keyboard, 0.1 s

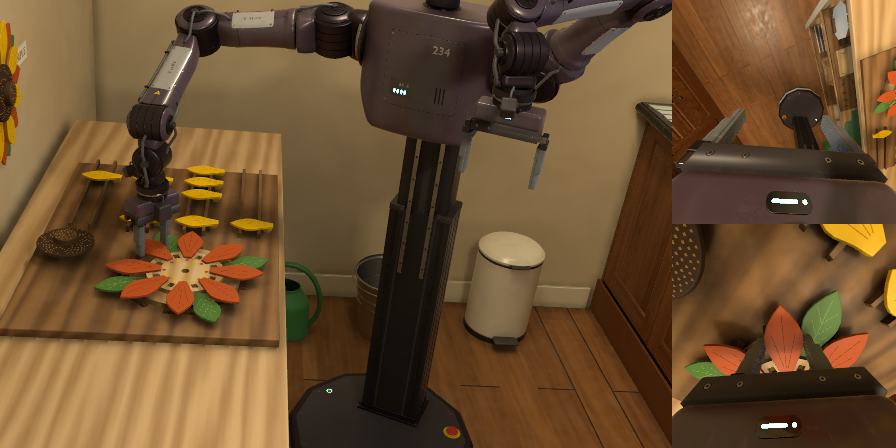R -307 926 1590, 0 100 0, 66 0 75, 54. L 332 558 1304, 0 100 0, -93 0 37, 110. Base. Camera 980, 5 46 88, 99 -10 0

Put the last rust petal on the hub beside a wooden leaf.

R> z15
